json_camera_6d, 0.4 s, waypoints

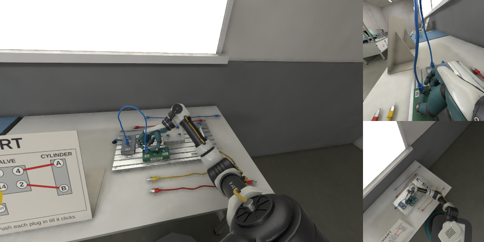R -155 133 616, -22 96 -15, -97 -21 9, 15, tips 18 26 106, 17 69 108, 6 43 73, -10 40 64, -21 40 57. Base. Head -41 36. Camera 565, 7 -76 -65
{"arm": {"position": [-0.155, 0.133, 0.616], "rotation": [-0.057, -0.170, -0.984, -0.973, -0.209, 0.092], "gripper": 0.015, "thumb": [0.018, 0.026, 0.106], "index": [0.017, 0.069, 0.108], "middle": [0.006, 0.043, 0.073], "ring": [-0.010, 0.040, 0.064], "little": [-0.021, 0.040, 0.057]}, "base": [0.000, 0.000, 0.000], "head": [-0.715, 0.620]}

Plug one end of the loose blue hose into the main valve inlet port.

{"arm": {"position": [-0.153, 0.078, 0.631], "rotation": [-0.162, -0.157, -0.974, -0.946, -0.258, 0.199], "gripper": 0.017, "thumb": [0.018, 0.024, 0.106], "index": [0.017, 0.070, 0.108], "middle": [0.006, 0.044, 0.074], "ring": [-0.010, 0.040, 0.066], "little": [-0.021, 0.040, 0.058]}, "base": [0.000, 0.000, -0.001], "head": [-0.714, 0.620]}
